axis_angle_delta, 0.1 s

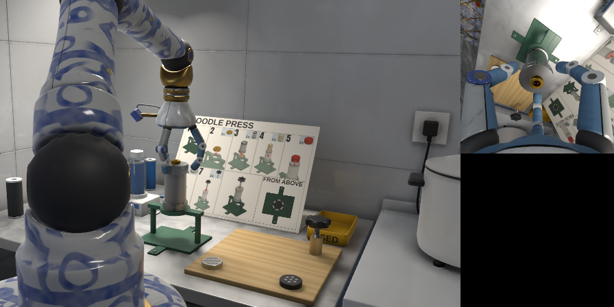R 574 176 970, 0 -1 -100, 100 -1 0, 69, tips 0 -42 147, 37 21 146, -37 21 147. Base. Camera -317 -340 1202, 90 38 -19, 40 -92 4

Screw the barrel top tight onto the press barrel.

position: -0.1 -0.1 0.0; rotation: 0.01 0.01 1.00 29.5; gripper: 6.9; thumb: 0.0 0.0 0.0; index: 0.0 0.0 0.0; middle: -0.1 0.0 0.0
base: 0.0 0.0 0.0
